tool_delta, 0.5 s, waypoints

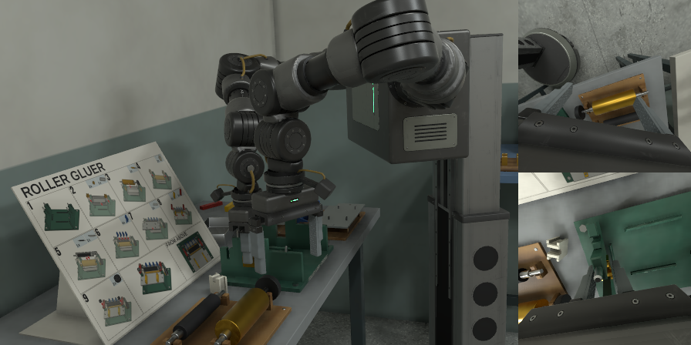R -49 465 1269, 0 100 0, 37 0 93, 29. L 27 365 975, 0 100 0, -82 0 -57, 110. Base. Camera 527, -1 21 98, 100 7 0

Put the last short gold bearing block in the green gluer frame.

R500500485500500500499 L500500500 B500500500
